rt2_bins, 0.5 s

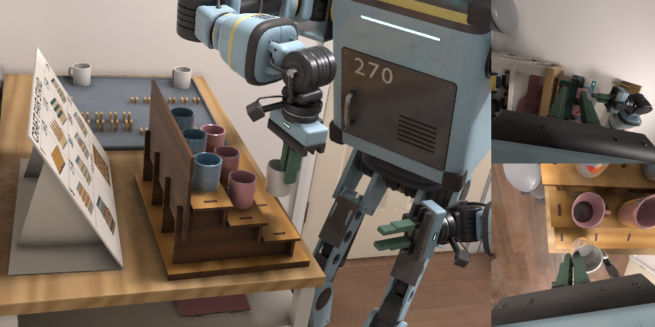R 433 -20 171, -3 -4 -100, -33 -94 5, 5. L 309 138 58, 90 -43 1, -1 0 100, 24. Base. Camera 1331 519 724, -72 -51 -46, -62 77 12

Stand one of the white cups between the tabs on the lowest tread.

0 128 128 96 128 128 128 255 128 128 128 128 128 128 199 128 128 128
